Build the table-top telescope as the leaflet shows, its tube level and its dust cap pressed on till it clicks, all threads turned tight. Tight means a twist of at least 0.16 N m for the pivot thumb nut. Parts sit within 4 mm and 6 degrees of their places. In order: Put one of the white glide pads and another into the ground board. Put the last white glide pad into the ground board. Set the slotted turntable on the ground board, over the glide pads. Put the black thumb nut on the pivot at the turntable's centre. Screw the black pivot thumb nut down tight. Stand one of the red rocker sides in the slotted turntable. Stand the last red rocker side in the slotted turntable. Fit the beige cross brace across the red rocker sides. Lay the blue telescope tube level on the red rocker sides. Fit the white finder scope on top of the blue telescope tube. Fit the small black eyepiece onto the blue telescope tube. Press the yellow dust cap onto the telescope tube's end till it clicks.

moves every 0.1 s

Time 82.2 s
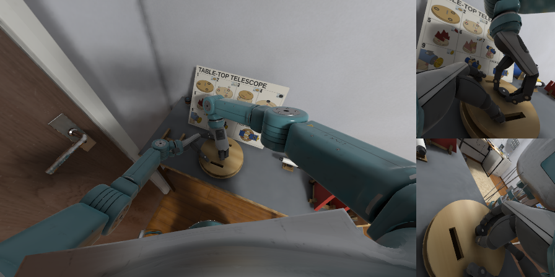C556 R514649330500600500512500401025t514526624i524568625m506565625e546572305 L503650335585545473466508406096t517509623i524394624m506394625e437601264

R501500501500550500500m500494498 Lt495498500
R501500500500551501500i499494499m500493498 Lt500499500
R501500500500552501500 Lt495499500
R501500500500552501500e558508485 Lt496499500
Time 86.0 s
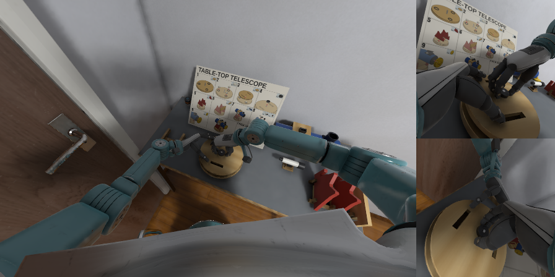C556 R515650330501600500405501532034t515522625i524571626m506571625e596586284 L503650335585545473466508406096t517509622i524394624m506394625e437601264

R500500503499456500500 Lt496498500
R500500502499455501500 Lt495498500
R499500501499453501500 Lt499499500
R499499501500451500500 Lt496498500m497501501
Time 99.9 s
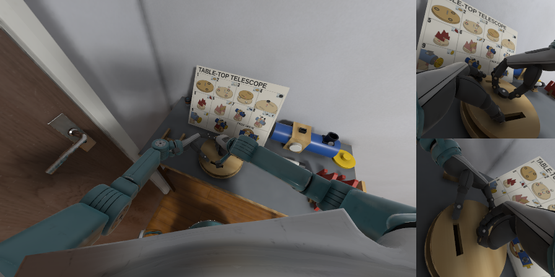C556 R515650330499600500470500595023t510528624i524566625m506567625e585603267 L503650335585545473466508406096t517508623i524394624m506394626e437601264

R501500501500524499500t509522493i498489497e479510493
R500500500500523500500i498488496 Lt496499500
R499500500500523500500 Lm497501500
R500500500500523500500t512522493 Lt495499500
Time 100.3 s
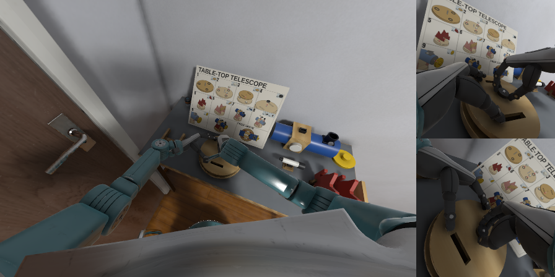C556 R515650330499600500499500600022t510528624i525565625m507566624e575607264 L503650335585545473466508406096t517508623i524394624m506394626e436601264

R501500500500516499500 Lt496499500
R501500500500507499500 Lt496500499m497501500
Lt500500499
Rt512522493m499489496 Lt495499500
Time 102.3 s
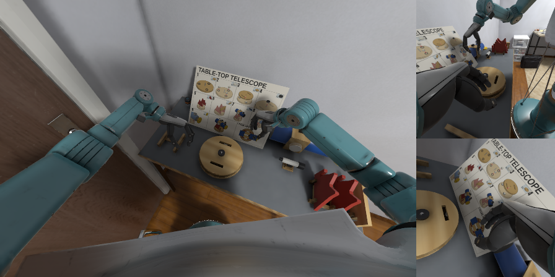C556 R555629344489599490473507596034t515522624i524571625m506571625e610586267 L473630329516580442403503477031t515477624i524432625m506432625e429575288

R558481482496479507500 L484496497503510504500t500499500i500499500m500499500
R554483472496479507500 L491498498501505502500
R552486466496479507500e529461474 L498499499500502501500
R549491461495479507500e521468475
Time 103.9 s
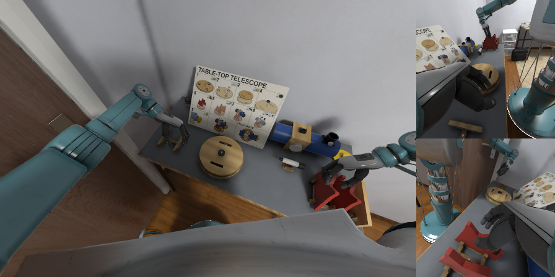C556 R612632290484591461408500538034t515522624i524571625m506571625e630566238 L468629328508582443401500487030t515476624i524431625m506431625e428573289

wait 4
R500500499
hold
hold
hold
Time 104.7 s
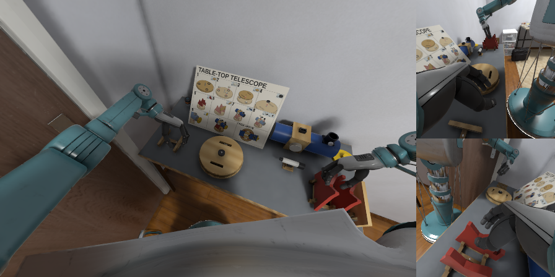C556 R612632290484591461408500538034t515522624i524571625m506571625e630566238 L468629328508582443401500487030t515476624i524431625m506431625e428573289

R500503500t500499500
R500507500t500504500i500497500m500498500
R500513500t500501500i500498500e499503504
R500516500t500504500i500498500
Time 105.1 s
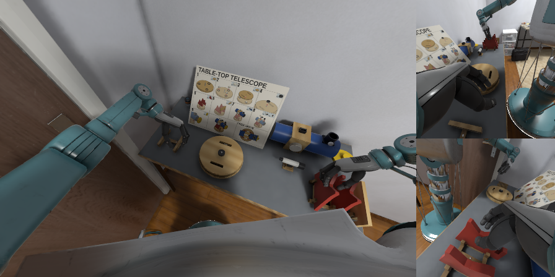C556 R612636290484591461408500538030t515524624i524569625m506569625e629566239 L468629328508582443401500487030t515476624i524431625m506431625e428573289

R500514500t501510498i499495499m500495499
R500509500t500501500i500499500m500499500
R500504500t500497501i500501500m500501501
hold
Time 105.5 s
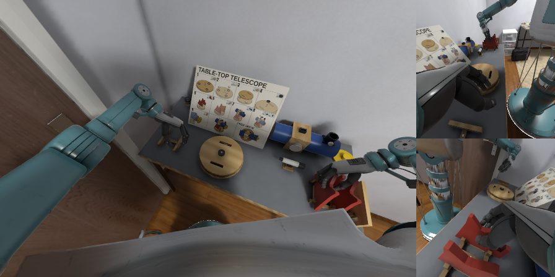C556 R612639290484591461408500538027t515526624i523568625m506568625e629569240 L468629328508582443401500487030t515476624i524431625m506431625e428574289

hold
R500500500t500502500i500498500m500497500
Rt500505500i500496500m500494500
Rt500505500i500496500
Rt500505500i500496500m500494500
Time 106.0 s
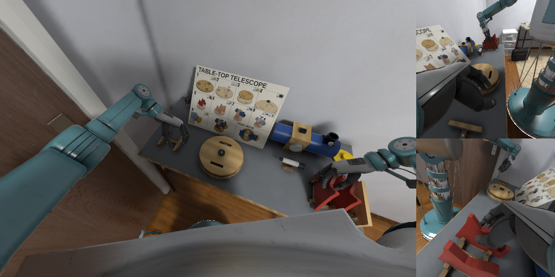C556 R612639290484591461408500538020t515529624i523565625m506564626e629568240 L468629328508582443401500487030t515476624i524431625m506431625e428574289

Rt500504500i500496500m500494500
Rt500504500i500495500m500494500
Rt500504500i500495500m500494500
Rt500502500i500495500m500499499
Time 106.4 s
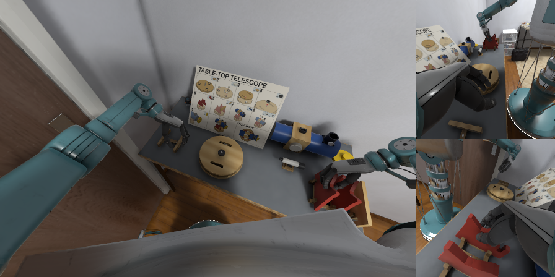C556 R611639290484591461408500538011t516533625i524560625m506558626e629569240 L468629328508582443401500487030t515476624i524431625m506431625e428574289

Rt500499500i500495500
Ri500495500
Rt500506498i500499499m500497499
Rt501515496i499497498m500494498
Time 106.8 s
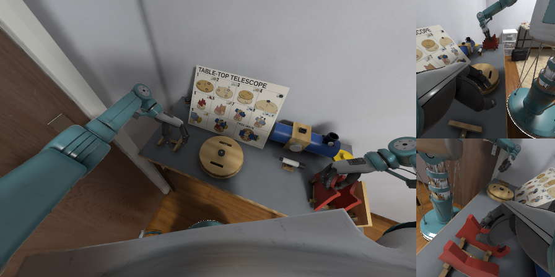C556 R612639290484591461408500538010t515532625i524556626m506557625e629568240 L468629328508582443401500487030t515476624i524431625m506431625e428574289

Rt502520493i498494497m500491497
Rt502519493i498492497m499491496
R500499500t501518494m499490496
R500493500i499491497m499490495
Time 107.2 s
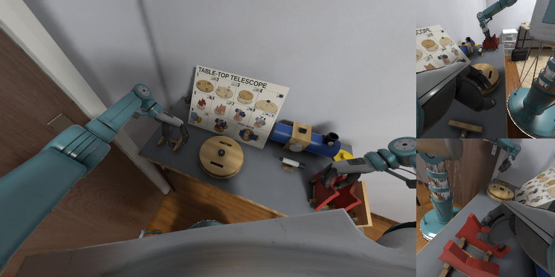C556 R611639290484591461408500538007t515535624i523557625m506557625e629568240 L468629328508582443401500487030t515476624i524431625m506431625e428574289

R500486500
R499476501500501500500
R495469503500504500500
R481469512500510500500
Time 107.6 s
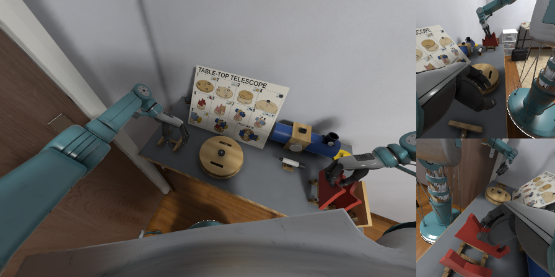C556 R611631290483591462408500539007t515535624i524557625m506557625e630564237 L468629328508582443401500487030t515476624i524431625m506431625e428574289

R465474521500516500500
R454482527500521500500e499501494
R448487530500525501500e499501497
R446491531500528501500
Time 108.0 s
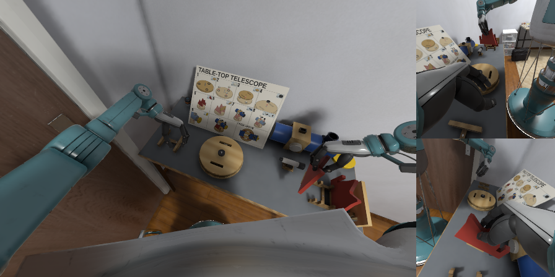C556 R595622300475591467421501561007t515535624i524557625m506557625e630564234 L468629328508582443401500487030t515476624i524431625m506431625e429573289

R447494532500529500500
R450496530500528500500
R453496528501526501500
R453497526501526501500e496512519
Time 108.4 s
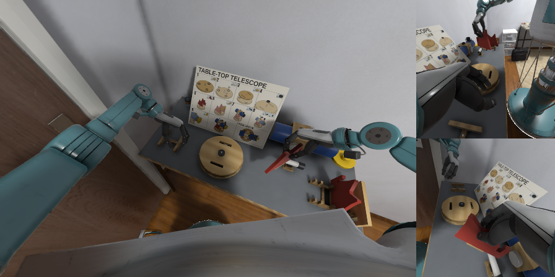C556 R570619314463591480456502590007t515535624i524557625m506557625e631561240 L468629328508582443401500487030t515476624i524431625m506431625e429573289

R453498526501526501500e482543516
R451498529502527501500e465566517
R448499532501528500500e447574524
R445501533501529500500e432571531
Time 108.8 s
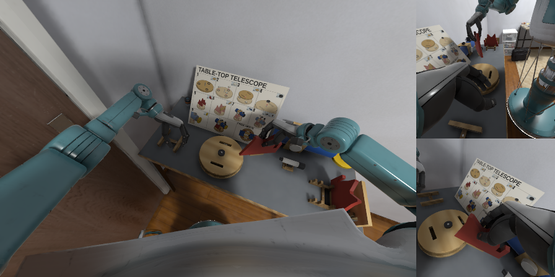C556 R549619327458591497494501600007t515535624i524557625m506557625e617585248 L468629328508582443401500487030t515476624i524431625m506431625e428573289

R443503533501528500500
R446506531501525500500
R452511526501520500500t503518494m499490495
R464516519500515499500
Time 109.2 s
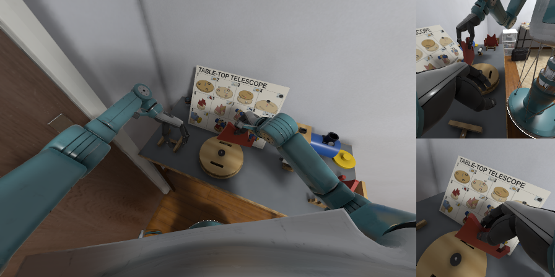C556 R526621340459590513531500595007t516535624i524557625m506557625e586605261 L468629328508582443401500487030t515476624i524431625m506431625e428573289

R480517510500509499500
R493514503500504500500
R498508500
hold
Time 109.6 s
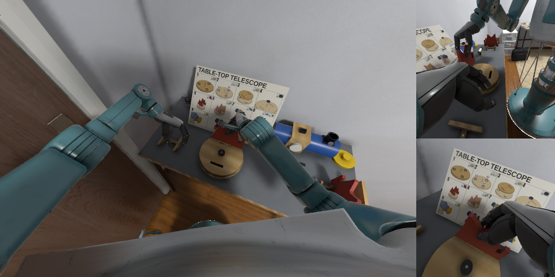C556 R521627343461590517539500592007t516535624i524557625m506556625e578607261 L468629328508582443401500487030t515476624i524431625m506431625e428574289

R500501500
hold
R501501500500500499500
R501503501501498498500
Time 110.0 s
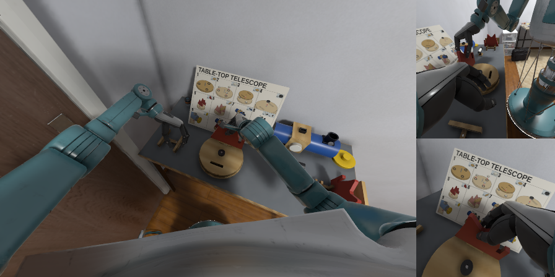C556 R521627343461591517539500592007t516535624i524557625m506556625e578607261 L468629328508582443401500487030t515476624i524431625m506431625e428574289

R500505502502497498500
R500506501
R500506500
R500506500
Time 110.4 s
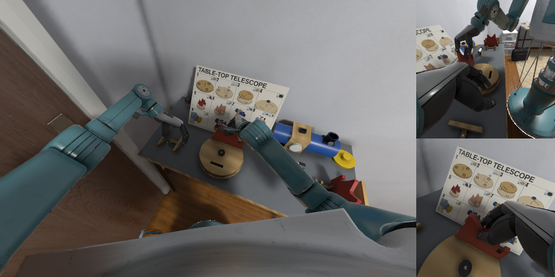C556 R521629344462591517536497593007t516535624i524557625m506556625e579607261 L468629328508582443401500487030t515476624i524431625m506431625e428574289

R500506500
R500505500
R500503500
R500501500
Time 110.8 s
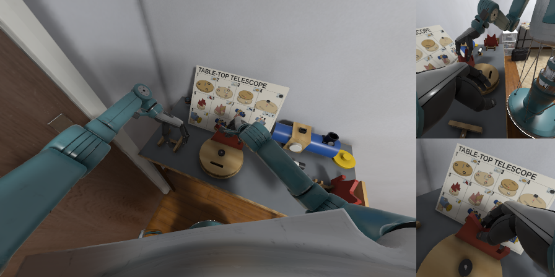C556 R521632344462591517536498593007t516535624i524557625m506556625e579607260 L468629328508582443401500487030t515476624i524431625m506431625e428574289

Rt501518494
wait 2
R500501500t500511497i499495498m500494497
Rt500502500i500499500m500499500
Rt500499500i500501500m500501500
Rt500499500i500502500m500502500
Rt500499500i500502500m500502500
R500499500t500498500i500503500m500503500
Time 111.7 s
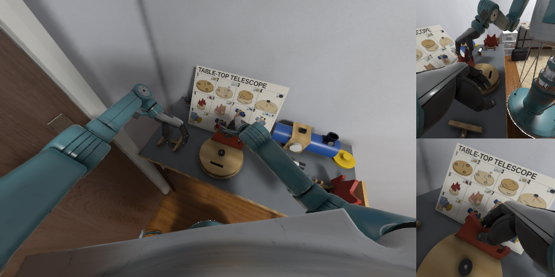C556 R521632344462591517536498593011t516532625i524559626m506558625e579607260 L468629328508582443401500487030t515476624i524431625m506431625e428574289

R500493500t500493499i500507500m500508500
R500485500t500492499i500509500m500510500e501497508
R500476500t499494500e501496511
R504469500499499500500e503494513
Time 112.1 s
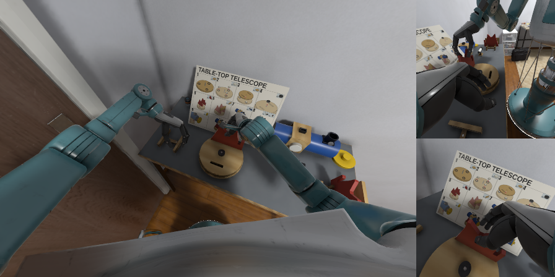C556 R521624344462591517536498593029t515525624i524568626m506569625e579607262 L468629328508582443401500487030t515476624i524431625m506431625e428574289

R518466501499494500500
R534468502500488500500
R549475500500484500500
R558481495499481500500
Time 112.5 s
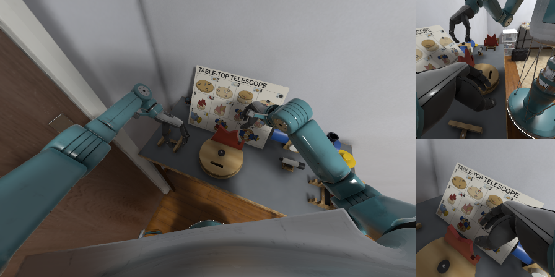C556 R538612343460591509518498598030t515524625i524569626m506569625e593600265 L468629328508582443401500487030t515476624i524431625m506431625e428573289

R561487490499479500500
R561492486499478500500
R560497481499478501500
R558499477499477501500e539458468
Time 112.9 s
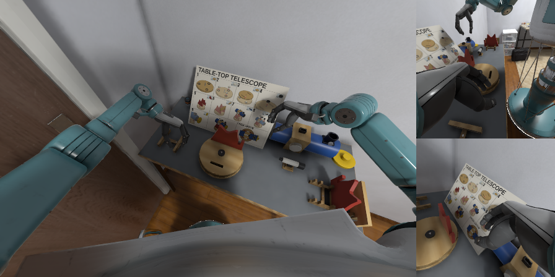C556 R564609336459591495486499599030t515524625i524569626m506569625e619582253 L468629328508582443401500487030t515476624i524431625m506431625e428573289

R556502474499476500500e525470471
R555504472500476500500e513483476
R553507468499476501500
R551510464499475501500
